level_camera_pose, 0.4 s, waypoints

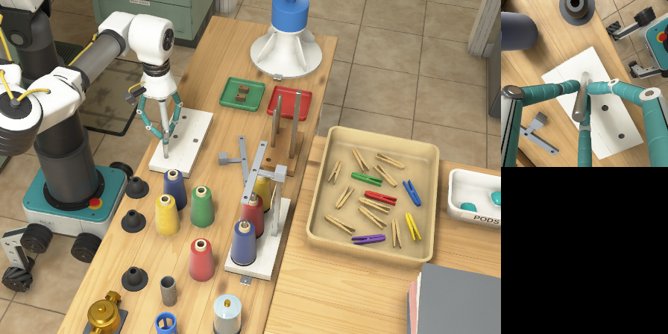R -175 1116 1082, 1 100 -4, -28 4 96, 8, tips 0 -13 201, 7 6 199, -8 5 199. Base. Camera 1214, 2 75 66, 100 -3 0
R456779521501600496472504596008t500500500i500500500m500500500 B500500500

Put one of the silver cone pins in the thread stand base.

R456771521501600497472503596015t500496500i504503500m496503500 B500501500
